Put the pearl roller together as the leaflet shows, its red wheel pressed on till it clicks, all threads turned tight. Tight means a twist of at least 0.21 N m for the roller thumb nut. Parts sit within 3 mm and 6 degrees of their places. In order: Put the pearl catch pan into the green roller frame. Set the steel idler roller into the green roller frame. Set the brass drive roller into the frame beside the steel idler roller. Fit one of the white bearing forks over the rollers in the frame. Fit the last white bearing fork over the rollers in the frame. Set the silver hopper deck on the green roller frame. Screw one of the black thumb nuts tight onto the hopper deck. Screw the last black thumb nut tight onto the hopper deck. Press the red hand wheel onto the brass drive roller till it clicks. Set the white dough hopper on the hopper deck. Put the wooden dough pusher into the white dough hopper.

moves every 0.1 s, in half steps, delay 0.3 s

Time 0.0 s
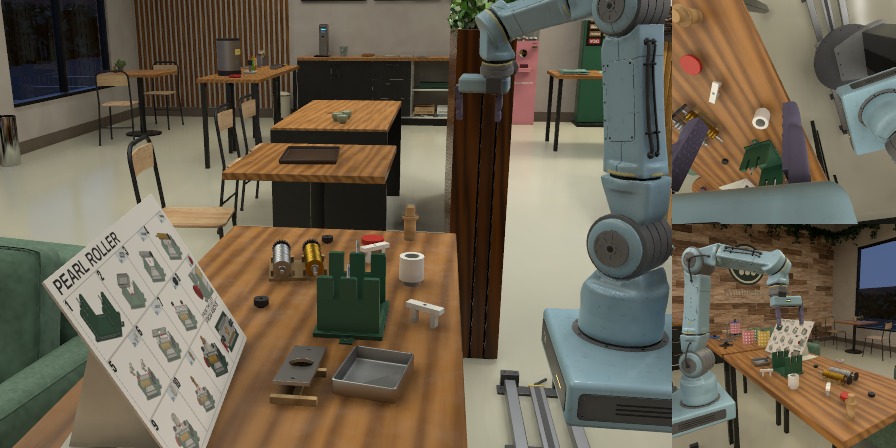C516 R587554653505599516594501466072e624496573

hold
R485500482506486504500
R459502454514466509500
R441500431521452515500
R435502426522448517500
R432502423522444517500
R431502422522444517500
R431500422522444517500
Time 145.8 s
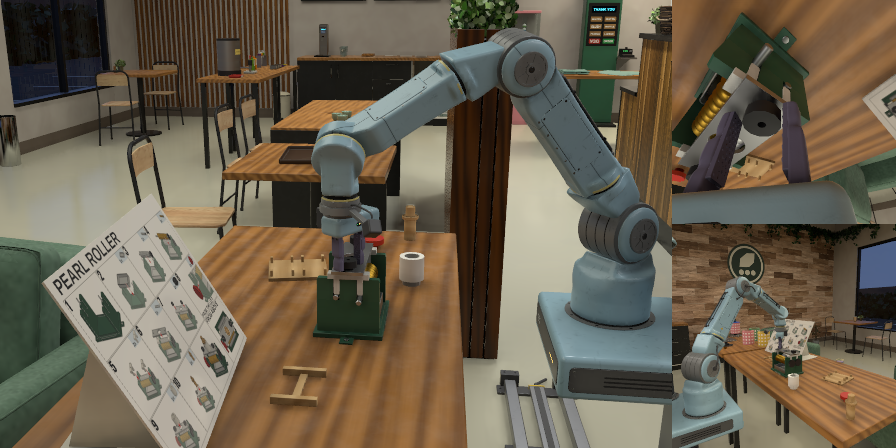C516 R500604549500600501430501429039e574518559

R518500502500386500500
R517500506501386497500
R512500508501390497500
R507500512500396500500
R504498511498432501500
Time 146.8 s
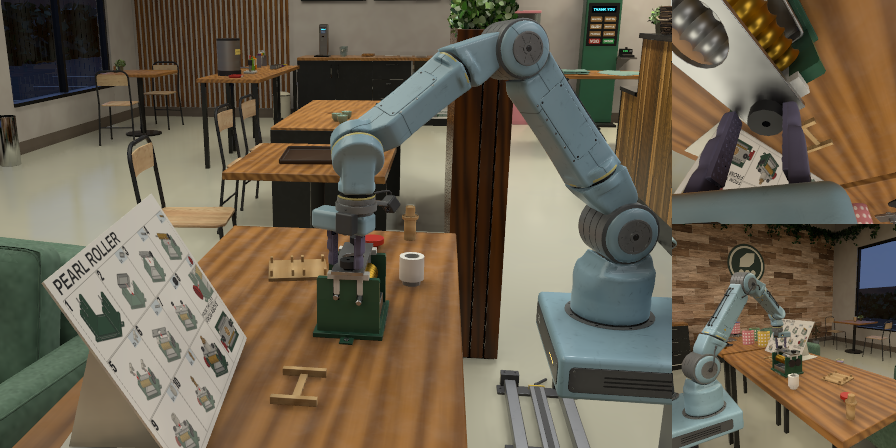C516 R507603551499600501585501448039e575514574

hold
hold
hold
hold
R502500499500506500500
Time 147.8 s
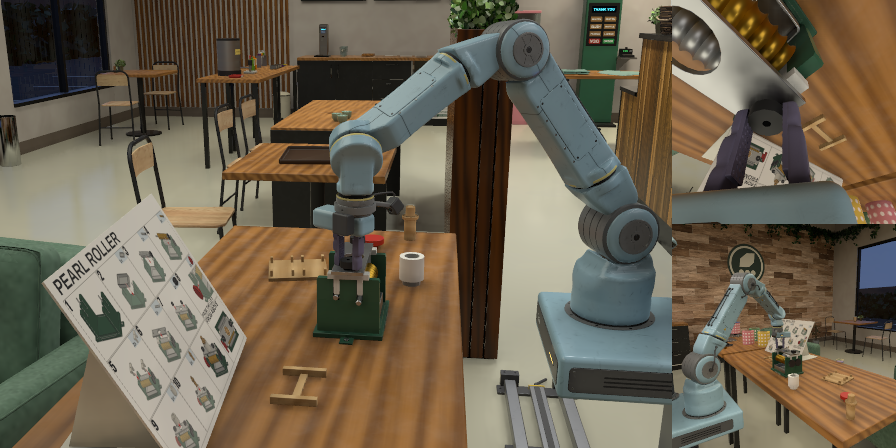C516 R506603550500600501572501431027e575514573

R485502499501618502500
R486502503501618502500
R485502506501618502500
R487502509501618502500
R488502513503618501500
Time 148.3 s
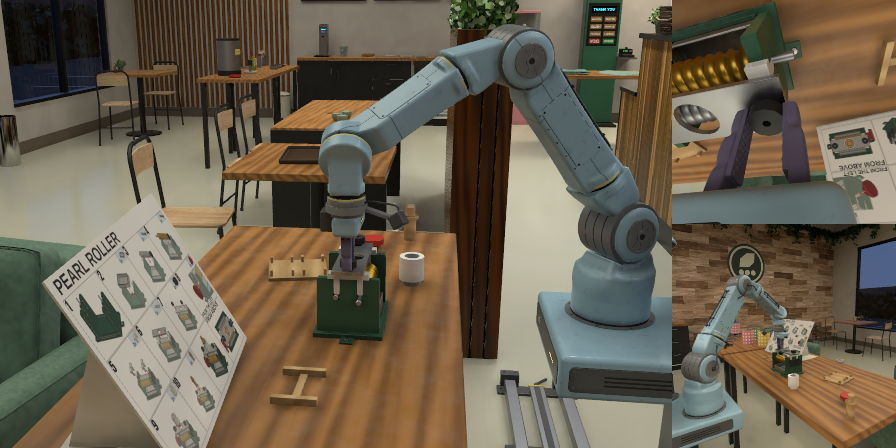C516 R503603549501600501473501404027e575516564

R492502512503604501500
R494502511503586501500
R495502508503556501500
hold
hold
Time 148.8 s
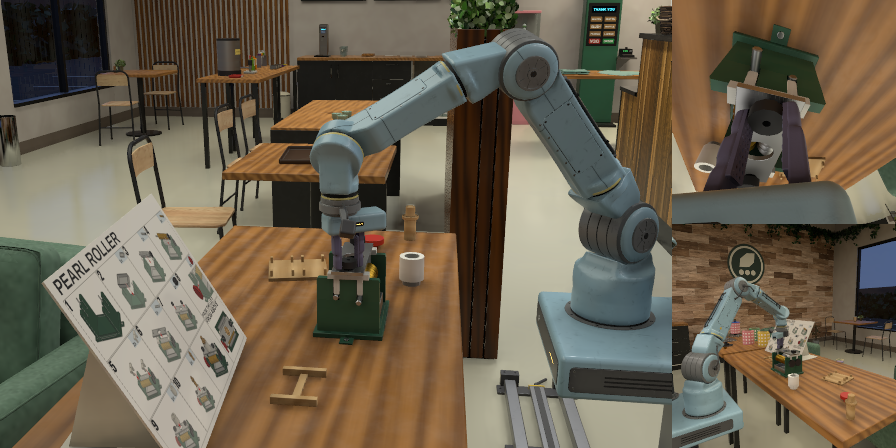C516 R500603551501600500404501473027e575519556

R498502505500526500500
R499502509500548500500
R499502509501556502500
R499502509501554502500
R500502506502536499500
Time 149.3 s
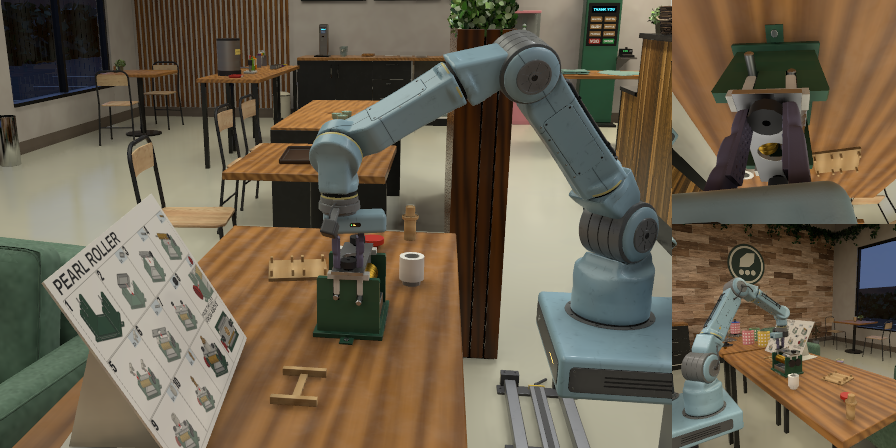C516 R500603552501600500400501501027e575519554

hold
R500502500500504500500
hold
R498502501500502500510
hold
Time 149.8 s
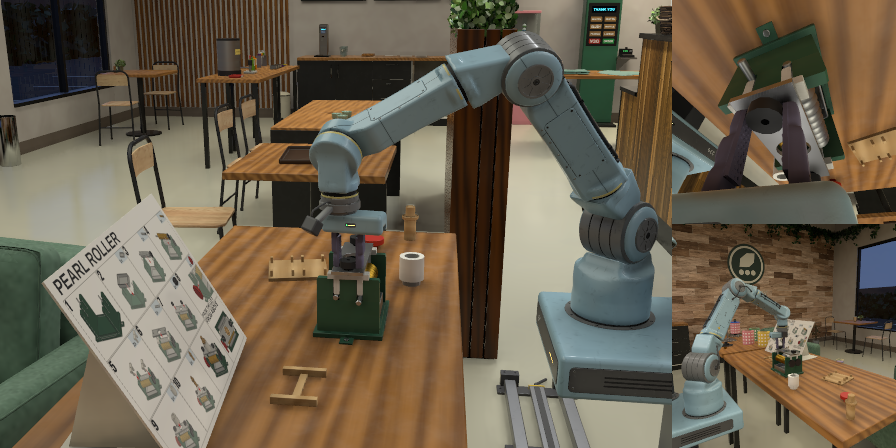C516 R500603554501600500405501530028e576520551

hold
hold
hold
hold
R498480501500500500534
R496460506498502501500
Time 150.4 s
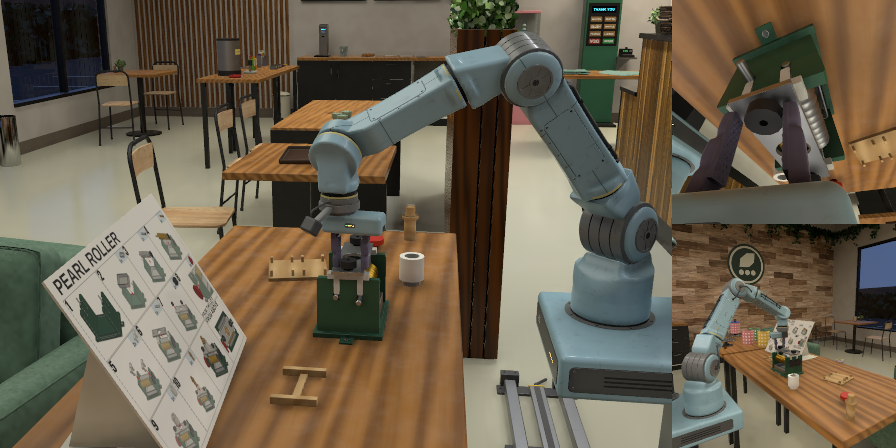C516 R500604554501600500405501531038e575520551

R503454529495514504500
R513458557490526508500
R524474585483540511500
R531492602479548512500
R532500612479552517500e535466551
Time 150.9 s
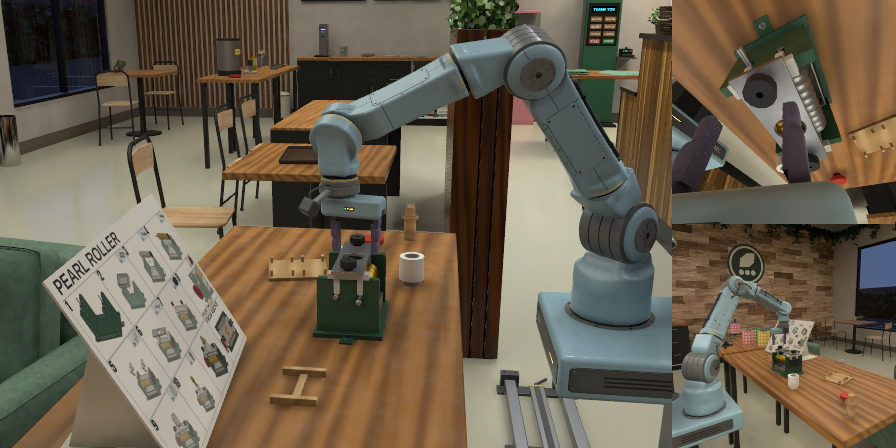C516 R500597556500600499406500535058e577518554

R532500610482552520500
R531498613485552521500
R529498615487552522500
R531498613490550525500
R529498613493550526500
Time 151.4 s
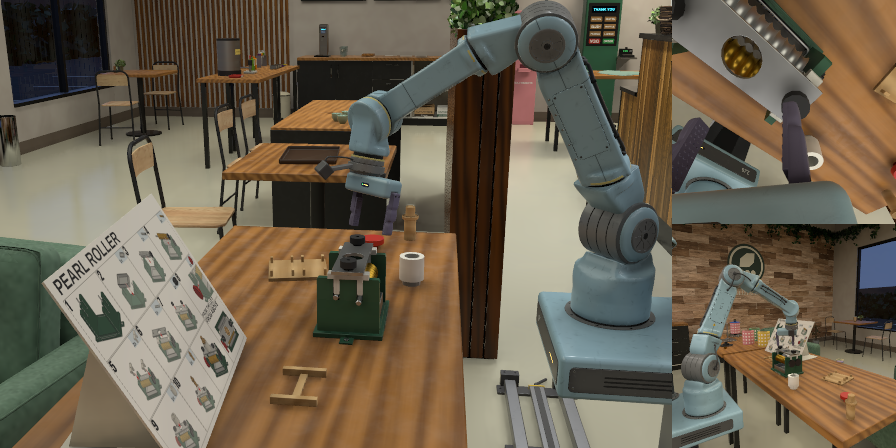C516 R507593583481597485430498571072e587508567

R530498617492552524500
R529498615492552524500
R529500615495552526500
R529504615495550526500
R526512601498546522500
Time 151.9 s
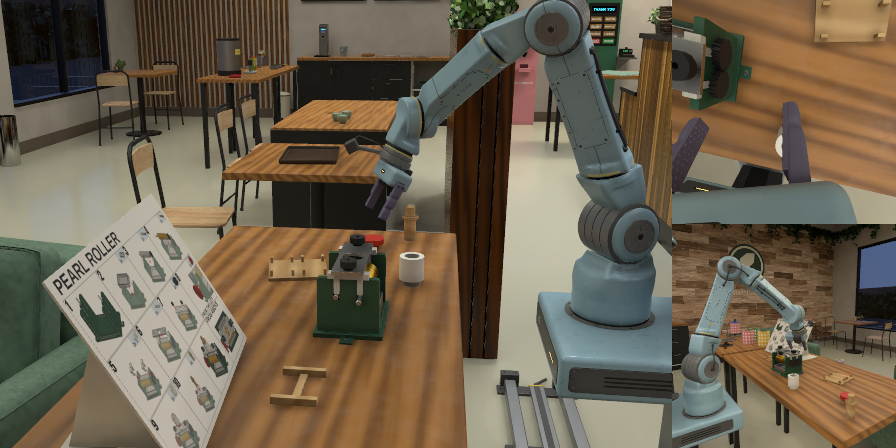C516 R515593615453588492473495596072e595502580

R522520584501540519500
R520526574501538519500e462516506
R520536574503538518500e427532483
R518542570506538517500e404548473
R518546575509540518500e393562479
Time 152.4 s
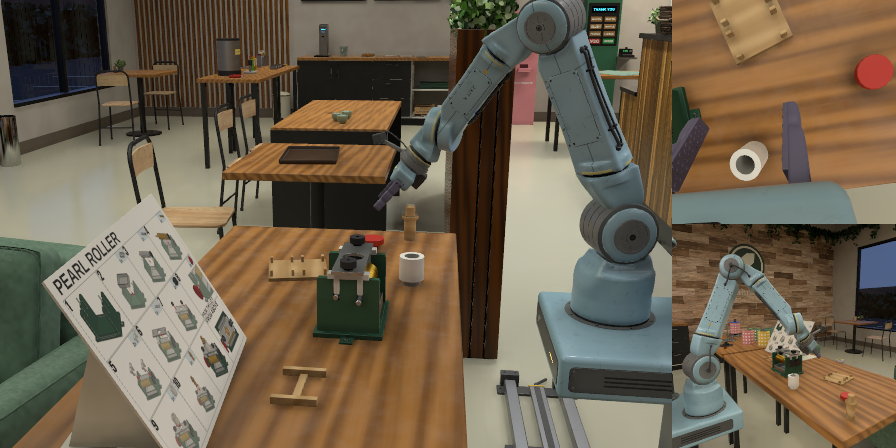C516 R524596646435574516522497598072e596502590

R520554580510544522500
R524564585512548521500
R526566584514548520500
R524556574514542518500
R515536546509526512500
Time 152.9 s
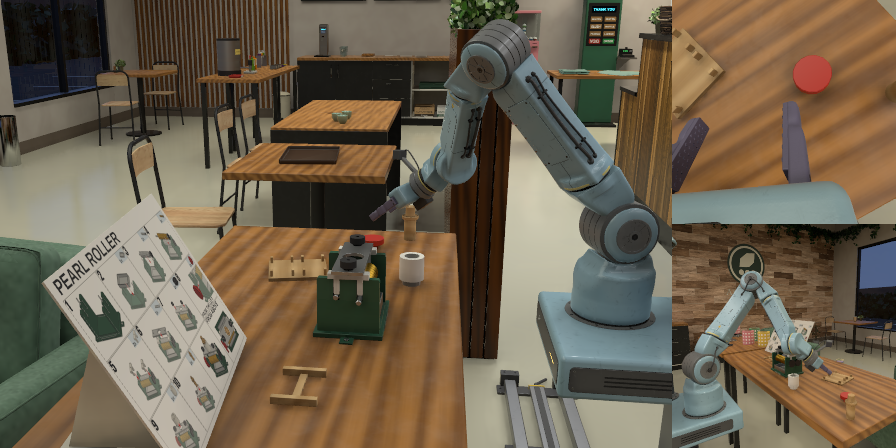C516 R529607665434562542553498585072e571516587

R503514514
hold
hold
hold
hold
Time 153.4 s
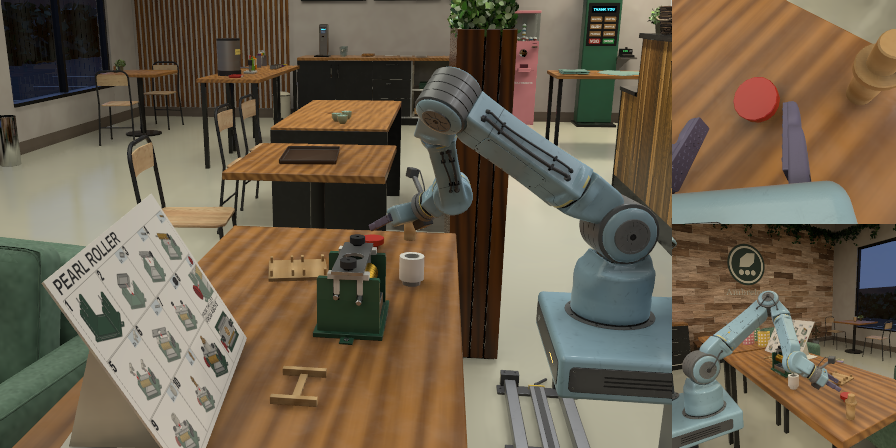C516 R534618680443549565575500566072e551537588

R485516510498500501500
R472532522
R471540524
R478536521
R480530516
R485524512
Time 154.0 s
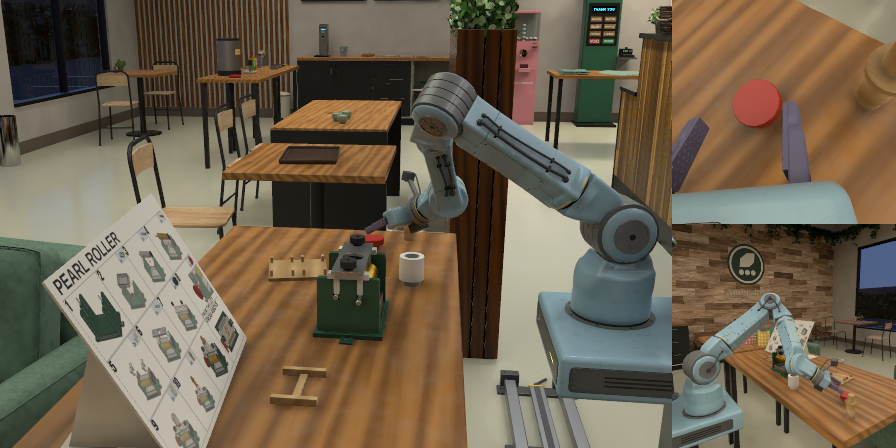C516 R531621681442550565575500566072e548540590

R488518507
R491514504
R494508502
hold
hold
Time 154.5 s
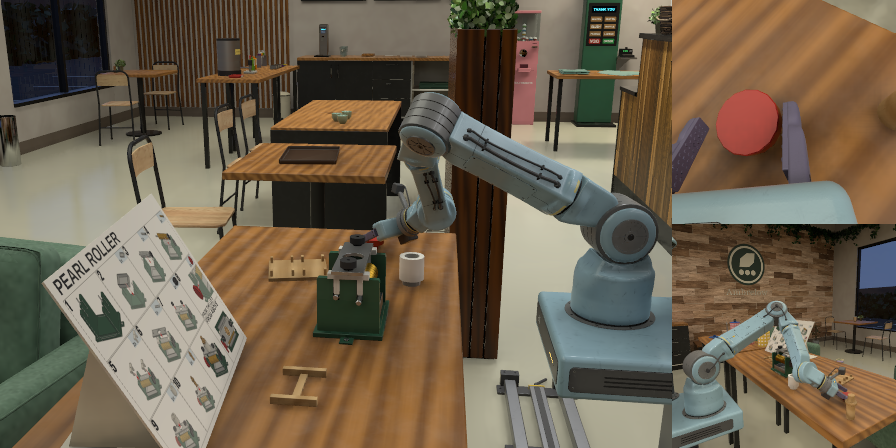C516 R525630686442550565575501566072e544549593

R500500500
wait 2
R497504499502500499460
R497506497502498499460
R497504497500498500460
R500502500500500500460
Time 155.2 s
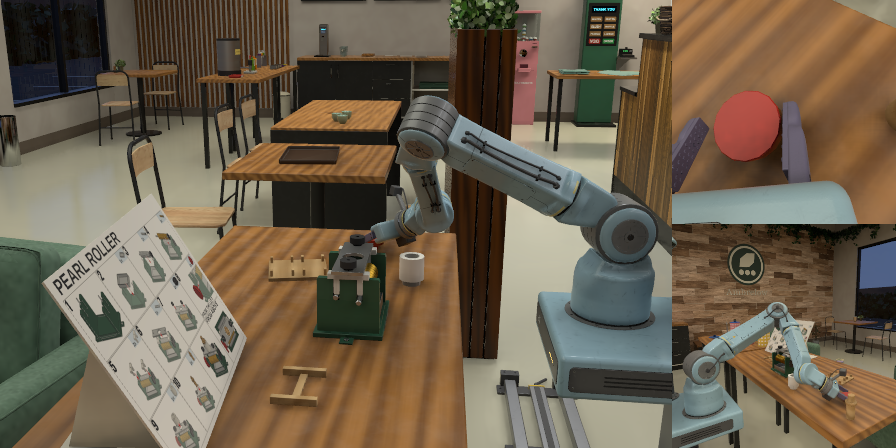C516 R525631686442550565575500566072e543550594

R500500500500500500490
R500500500500500500490
R500500500500500500490
hold
R500500500
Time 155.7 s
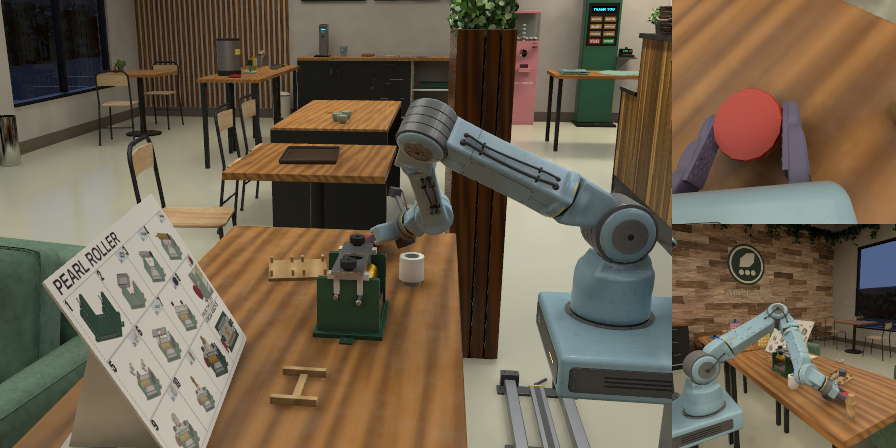C516 R524632686442550565574500567054e543551593

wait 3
R500466500
R500430500501498497500
R499400498500496496500
R497384499502494493500
R500376500502492493500
R501378497503492490500
R496380484506490487500
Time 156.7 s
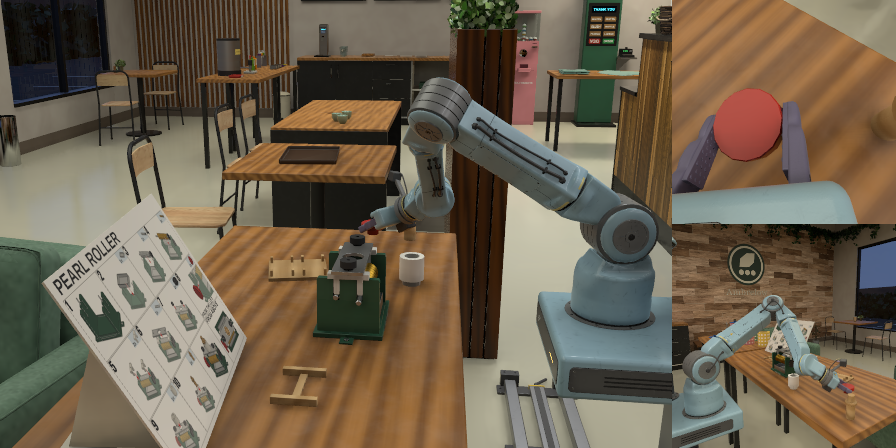C516 R524619686442550564573498568054e550539592

R493386464509486486500
R490418440515484483500
R488452419518484480500
R484478408518484480500
R486492407519484482500
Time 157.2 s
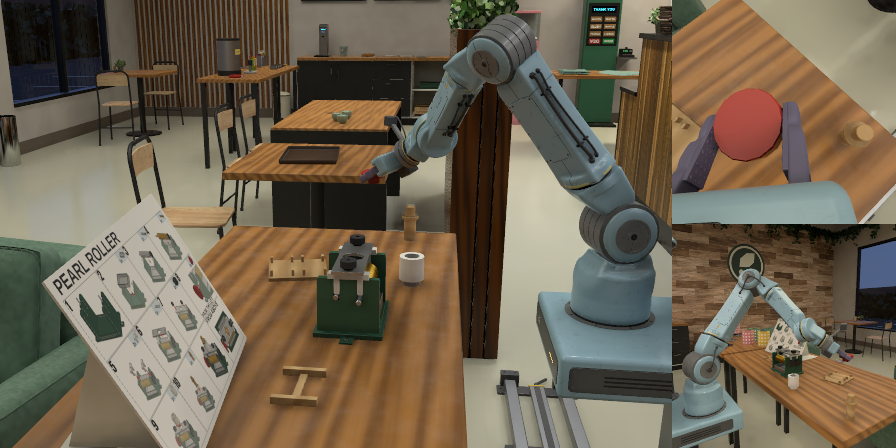C516 R524586682442553561566487574054e577512587

R485500405521482481500
R485502401520482479500
R485500394522482479500
R482500387524482478500
R480502381524480478500
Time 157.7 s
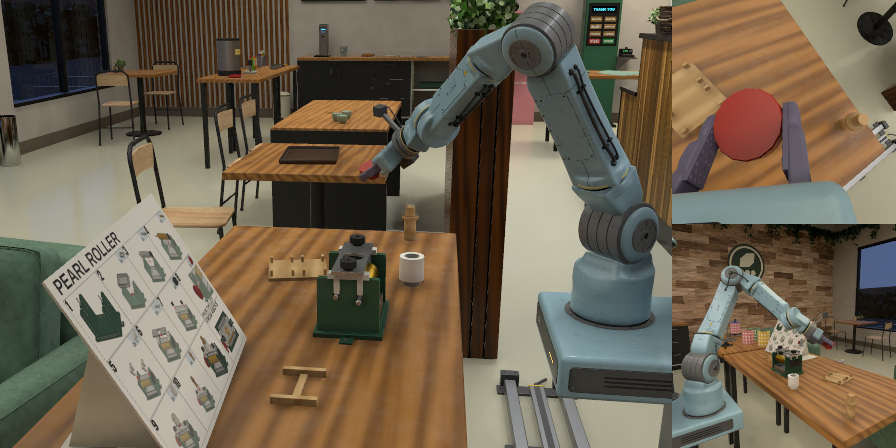C516 R520579660442553562552466578054e584510565

R482500381526478477500
R481498379526478477500
R479500379526480477500
R480500381526480477500
R480500381525480475500e548500473
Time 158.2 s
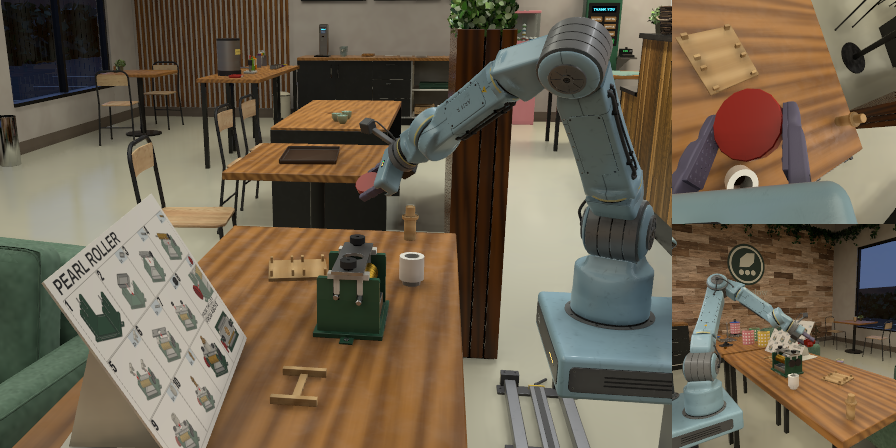C516 R515579626441551562525438574054e593516538

R480498381523478476500
R479498378524478478500
R479498379524480478500
R479498379526480477500
R479498378526478477500
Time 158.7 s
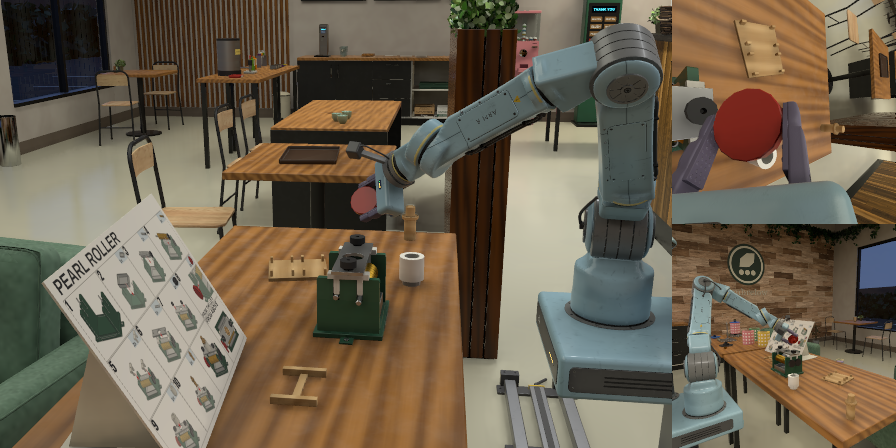C516 R510579592440550563495420559054e606517527

R479504378526478477500e497514482
R480510381526478477500e488520481
R482538398524480480500e481534469
R485570416521482483500e476552449
R491598448519486488500e476568437
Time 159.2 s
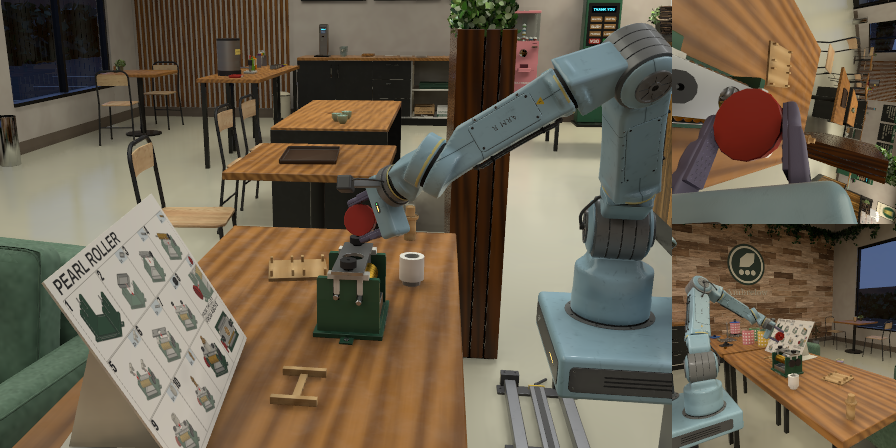C516 R505579562438548562470412538054e610518525

R496612478512488493500e479576435
R499608496509492496500
R500592500507494497500
R503558501504496499500
R501522502
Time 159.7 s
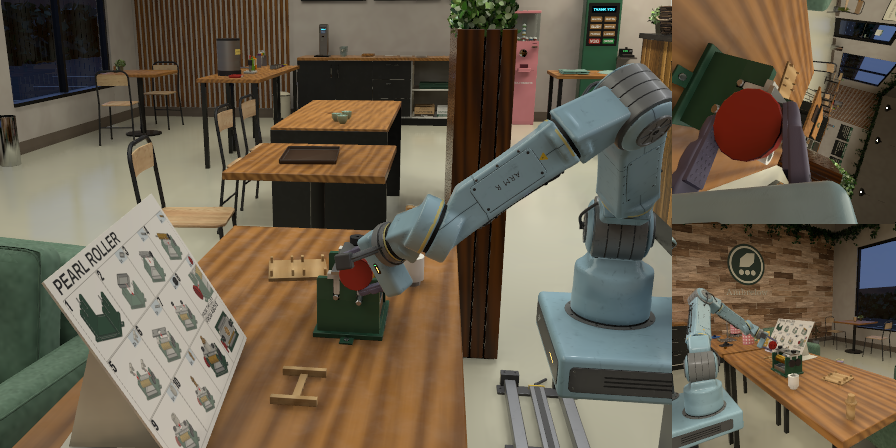C516 R501599539435545562452413512054e604533511

R500502500
hold
hold
hold
R501498502
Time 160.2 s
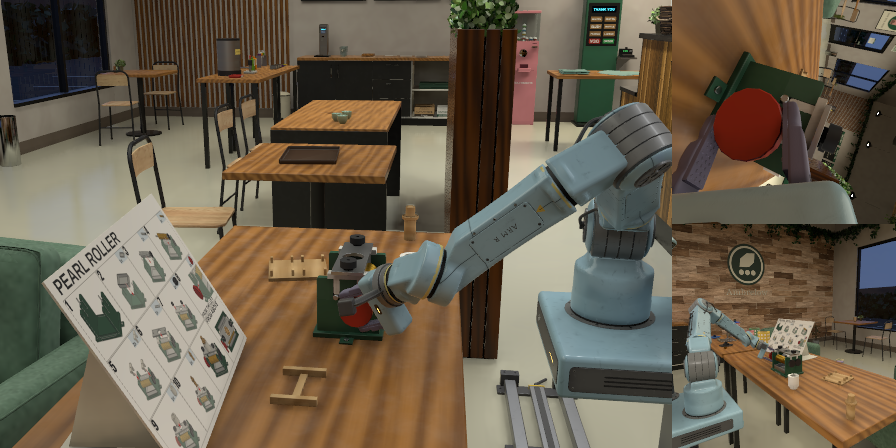C516 R501613539434543561451413508054e602543504

R502496506502500499500
R501496508
R502498510
R502500510
R502500510
R502500510
R502500510
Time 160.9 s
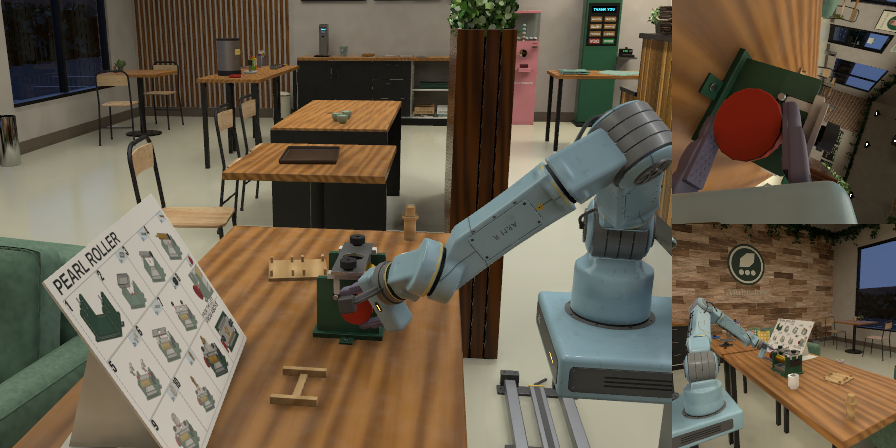C516 R501612541434543562450413507054e602543505

R501500508
R501500508
R502500510
R502500510
R501500508
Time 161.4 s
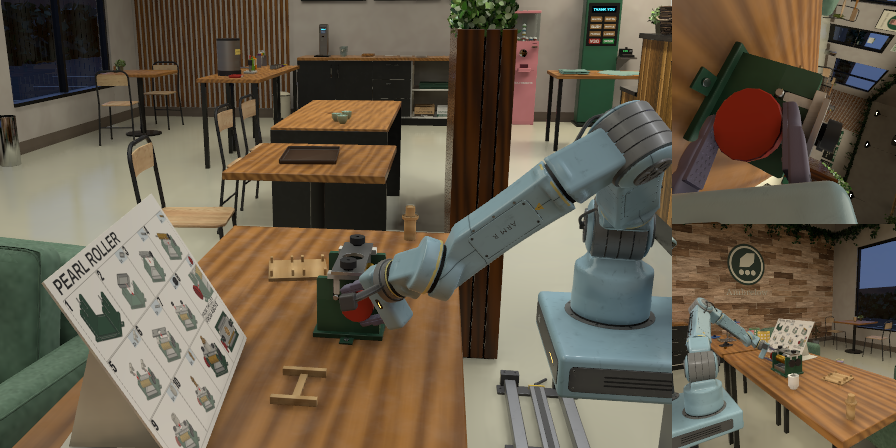C516 R502612543434543562450413507054e602543505

hold
hold
R500500504
R499500503
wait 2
R500500500
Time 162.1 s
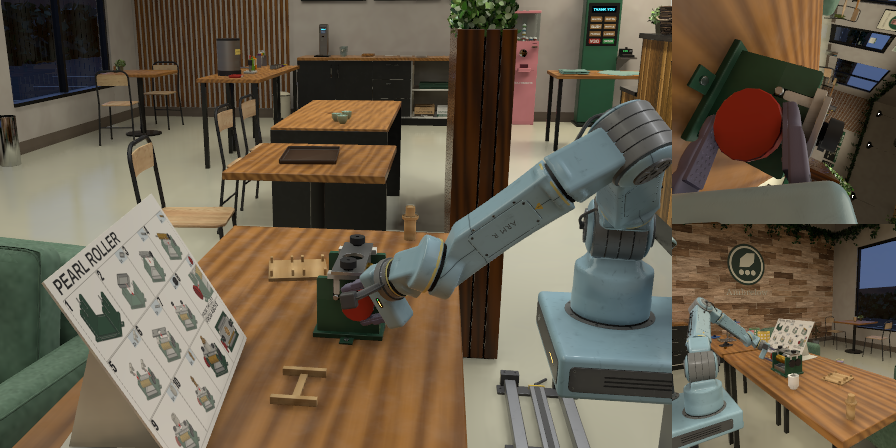C516 R502612544434543561451413508054e602543505

R499500498
R498500494
R498500490503498501500
R499500492
R500500500500500500500
hold
R500500500502498499500
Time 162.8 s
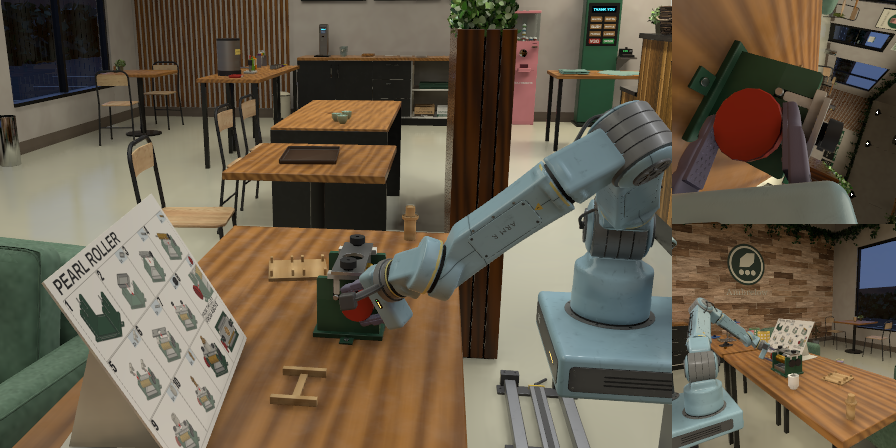C516 R502612544434543562451413508054e602543505

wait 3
R499500498500498500510
hold
hold
R500500500502500499500
hold
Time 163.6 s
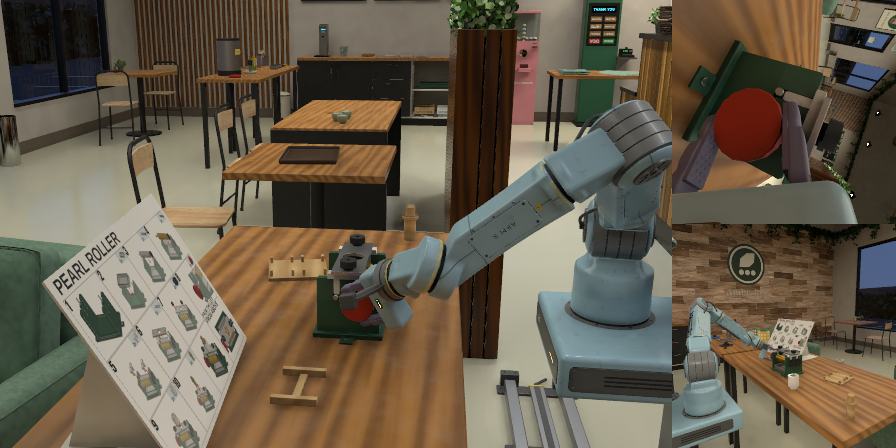C516 R502612544434543561451413508054e602543505

hold
R514488486500500500508
R527474477498500501500
R541454480491500499500
R547440499482502498500
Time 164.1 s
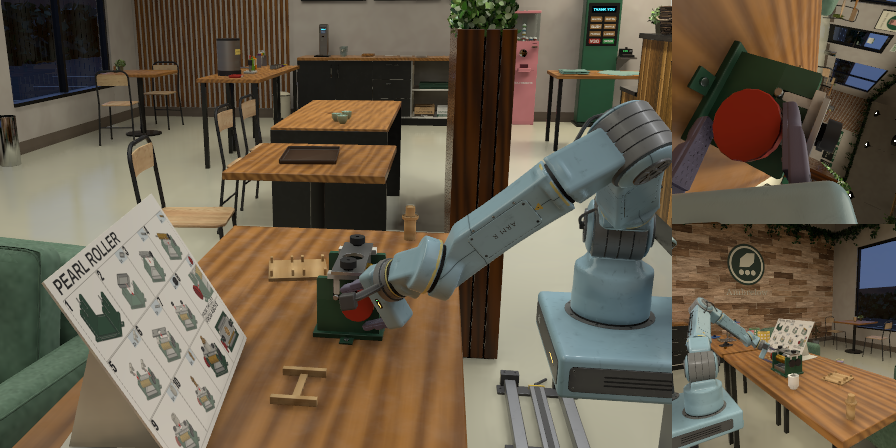C516 R502612544434543561451413507064e602543505

R546442542468506500500
R540458581457506499500
R536482604455506500500e515426584
R538498610455506500500e512444570
R541506611455506500500e504454567
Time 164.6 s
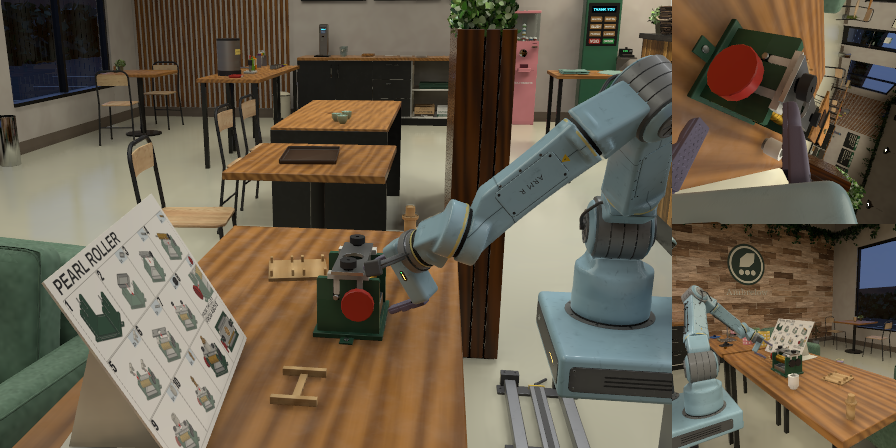C516 R512600544435551556450415520072e612525516

R539506613453506501500
R540506609453506501500
R538504605455506500500e483450616
R534502600458506501500e485450632
R529498592462506502500e486464615
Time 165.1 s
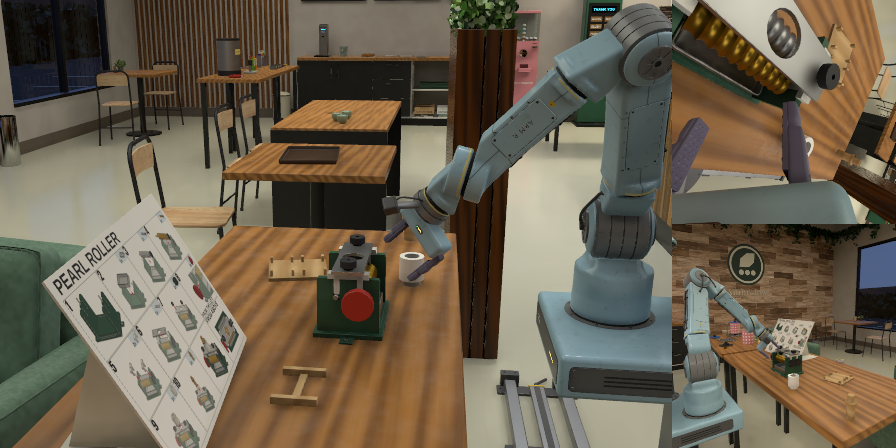C516 R522598574437570533453432556072e614510536

R526500580466504500500e485482583
R526500578468504500500e475494559
R525500576468504501500e464502540
R521504565470504501500e447510525
R518514553472504500500e430520518
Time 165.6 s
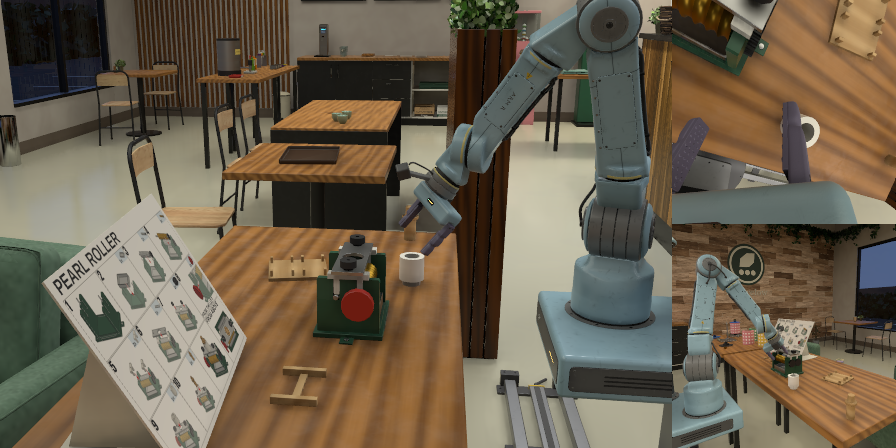C516 R531598600437577508457457579072e610500564

R515522546475504501500e422526521
R514522548475504503500e418530532
R514528546475504503500e413538540
R511544541473504502500e397552550
R509554535473504502500e395564562
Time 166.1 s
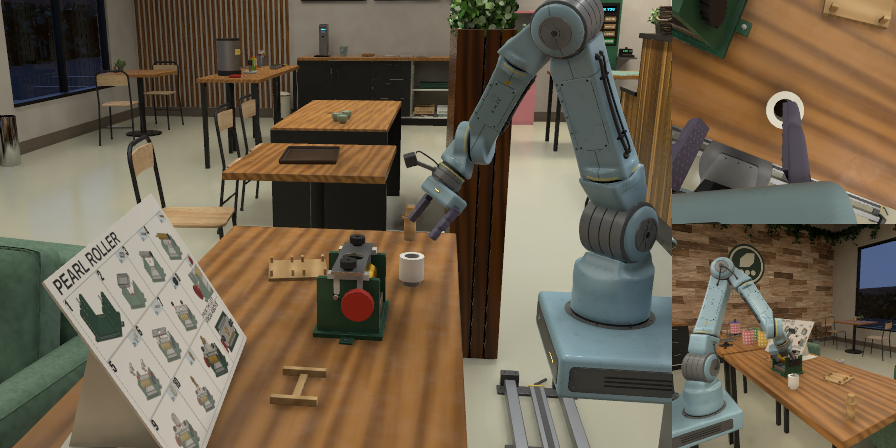C516 R538601618436576489460479589072e595503572

R507542525480504503500e431546554
R504516511e480514531
R503502501498500501500e502498512
hold
hold
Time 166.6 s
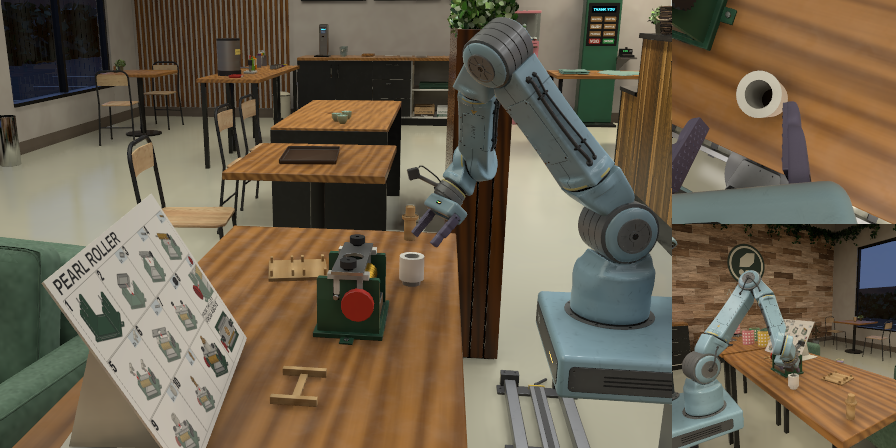C516 R541612629434571474463499593072e571516586

hold
R488520496
R477540492500498500500
R472548489
R477544492
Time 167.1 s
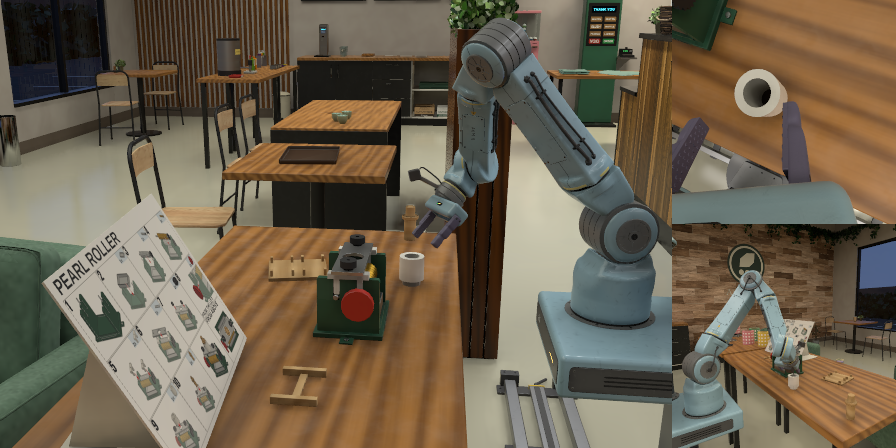C516 R541613629434570474463500593072e571516587

R484534491502500499500
R488528492
R493520492
R493516494
R499508496
